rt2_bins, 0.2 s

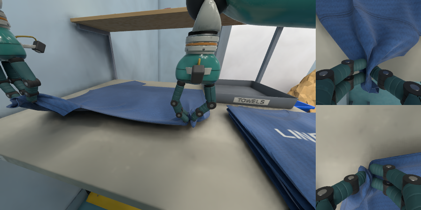R 442 0 62, -1 0 -100, 2 100 0, 3, tips 0 -10 144, 12 10 145, -12 10 145. L 353 406 109, 0 0 -100, -1 -100 0, 3, tips 0 10 143, 12 -10 145, -12 -10 145. Base. Head 14 26. Camera 191 23 207, 87 22 -43, 25 -97 0

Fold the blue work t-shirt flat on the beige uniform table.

0 133 128 134 128 128 128 255 128 128 128 128 128 128 128 128 128 139 128 141 128 128 128 255 128 128 128 128 128 128 128 128 128 128 128 128 128 128
